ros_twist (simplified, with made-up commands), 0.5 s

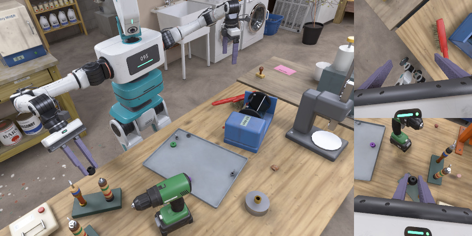R 459 -529 205, 57 5 -82, 13 -99 3, 28. L 387 399 230, 0 0 -100, 83 -56 0, 128. Base. Camera 1075 -649 832, -58 51 -64, 71 70 -9

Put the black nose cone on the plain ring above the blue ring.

right_twist: {linear: {x: -0.031, y: -0.131, z: -0.002}, angular: {x: 0.06, y: -0.17, z: -0.37}}
right_gripper: {position: 0.024}
left_twist: {linear: {x: 0.000, y: 0.000, z: 0.000}, angular: {x: 0.00, y: 0.00, z: 0.00}}
left_gripper: {position: 0.128}
cmd_vel: {linear: {x: 0.000, y: 0.000}, angular: {z: 0.000}}
